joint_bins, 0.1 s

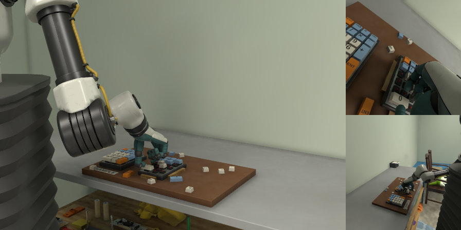R joints -28 19 114 -12 -59 52, 292 -361 46, 1 0 -100, 82 -57 0, 15, tips 18 26 106, 17 68 108, 7 43 74, -10 40 66, -22 39 60. Torso joints 447. Base. Camera -940 -506 485, 97 6 -22, 6 -100 -1

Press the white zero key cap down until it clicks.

128 128 128 128 128 128 41 128 128 128 128 128 128 128 128 128 128 128 128 128 128 128 128 128 128 128
